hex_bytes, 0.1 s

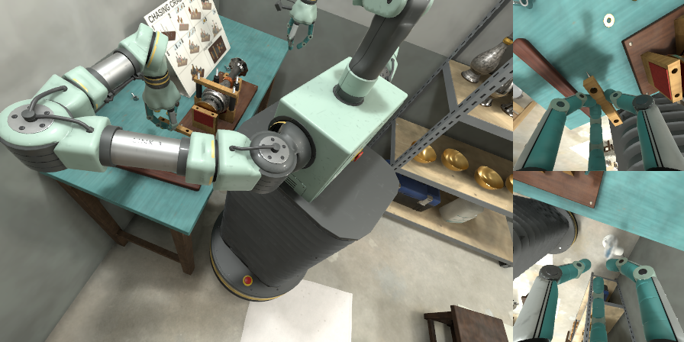R 235 491 913, 0 100 0, 53 0 85, 27, tips 0 -22 147, 18 11 147, -18 10 147. L -157 583 518, 8 100 -1, 33 -2 95, 9, tips 0 18 146, 6 -8 143, -5 -8 143. Base. Camera 1522, 15 83 54, 98 -18 0

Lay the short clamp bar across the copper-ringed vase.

800800800800800800D0380080080080080080080080080080D90D79A800800800F66800800800800800800800800800800800800
